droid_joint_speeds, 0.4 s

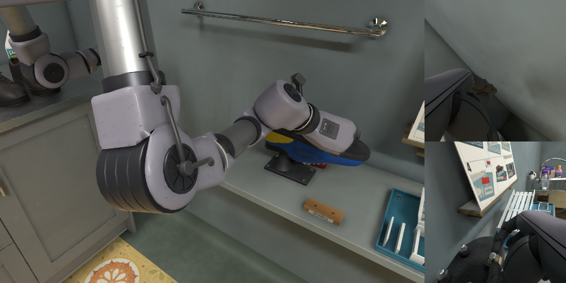R joints -25 24 106 -30 -49 127, 405 -461 957, 68 9 -73, 16 -99 3, 4, tips 14 32 108, 22 58 109, 5 45 62, -12 43 55, -28 40 51. L joints 4 2 97 -33 -79 66, 475 382 953, 10 3 -99, -43 -90 -7, 96, tips 15 12 123, 26 -105 124, 5 -106 125, -16 -106 122, -40 -102 103. Torso joints 594. Base. Camera -222 -573 1320, 66 51 -54, 61 -80 -1

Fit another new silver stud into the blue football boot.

[0.08, 0.08, -0.18, 0.21, 0.23, 0.34, 1.00, 0.000, -0.010, 0.004, 0.001, 0.008, 0.005, 0.000, 0.000, 0.000, 0.000, 0.000, 0.000, 0.000, 0.000, 0.000, 0.00, 0.00, 0.00, 0.00, 0.00, 0.00, 0.00, 0.000, 0.000, 0.000, 0.000, 0.000, 0.000, 0.000, 0.000, 0.000, 0.000, 0.000, 0.000, 0.000, 0.000, 0.000, 0.000, 0.000, 0.000, 0.000]
